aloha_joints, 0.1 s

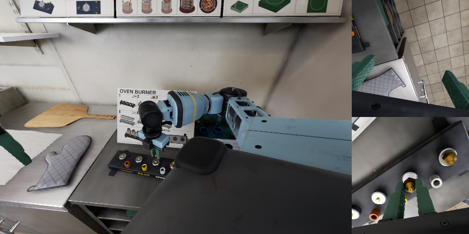R joints 88 66 -76 124 82 -92 -37, 383 -304 93, 0 0 -100, -100 -7 0, 18. L joints 142 16 -99 90 -57 91 -108, 432 31 340, 0 0 -100, 0 100 0, 110. Torso joints 473. Base. Head -55 36. Camera 119 -71 539, 46 -66 -59, -82 -57 0
[2.484, 0.276, -1.736, 1.570, -0.992, 1.589, -1.890, 1.00, 1.541, 1.159, -1.319, 2.172, 1.430, -1.600, -0.645, 0.16, 0.473, 0.000, 0.000, 0.000, -0.960, 0.629]

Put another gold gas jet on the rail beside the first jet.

[2.485, 0.277, -1.735, 1.571, -0.991, 1.589, -1.890, 1.00, 1.514, 1.143, -1.331, 2.172, 1.398, -1.576, -0.633, 0.00, 0.473, 0.000, 0.000, 0.000, -0.958, 0.629]
